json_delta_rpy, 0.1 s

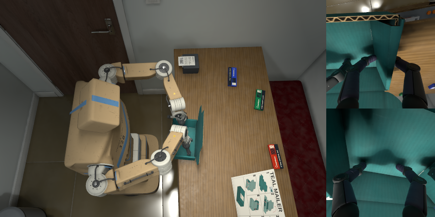R 464 -11 18, 23 2 -97, -9 100 0, 71, tips 0 -43 146, 0 45 145. L 452 129 29, 27 0 -96, 11 99 3, 24, tips 0 24 146, 0 -17 145. Base. Camera 337 -390 1501, -2 39 -92, 100 -1 -3

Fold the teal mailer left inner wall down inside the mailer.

{"right": {"grip": 0.54}, "left": {"position": {"x": -0.3, "y": 1.8, "z": 0.6}, "rotation": {"roll": -2.5, "pitch": 0.3, "yaw": 0.1}, "grip": 0.00, "thumb": {"thumb_x": 0.0, "thumb_y": -7.3, "thumb_z": -3.4}, "index": {"index_x": 0.0, "index_y": 8.4, "index_z": -6.4}}}
